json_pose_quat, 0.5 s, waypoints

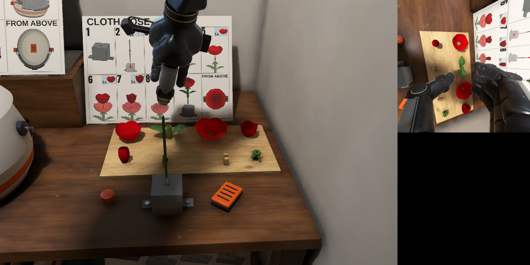R 866 46 180, 29 28 -92, 93 14 33, 38, tips 0 -32 176, 30 30 178, 0 30 178, -30 30 178. Base. Camera 257 -170 482, 81 19 -55, 23 -97 1
{"arm": {"position": [0.866, 0.046, 0.180], "rotation": [0.022, 0.622, 0.756, 0.203], "gripper": 0.038, "thumb": [0.000, -0.032, 0.176], "index": [0.030, 0.030, 0.178], "middle": [0.000, 0.030, 0.178], "ring": [-0.030, 0.030, 0.178]}, "base": [0.000, 0.000, 0.000]}

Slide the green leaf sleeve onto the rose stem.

{"arm": {"position": [0.911, 0.062, 0.093], "rotation": [0.000, 0.597, 0.802, 0.002], "gripper": 0.039, "index": [0.030, 0.029, 0.178], "middle": [0.000, 0.029, 0.178]}}
